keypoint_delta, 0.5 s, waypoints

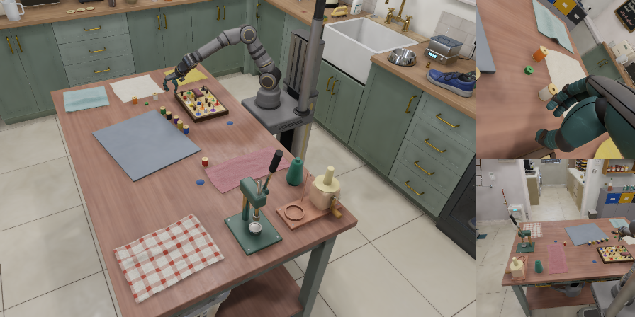R -320 1004 1715, -4 100 4, -95 -5 32, 29, tips 13 19 104, 20 60 105, 5 60 105. Base. Camera 1084, 2 65 76, 100 -4 0

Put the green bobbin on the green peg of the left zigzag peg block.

R366512482515498493503503487t500500500i500500500m500500500
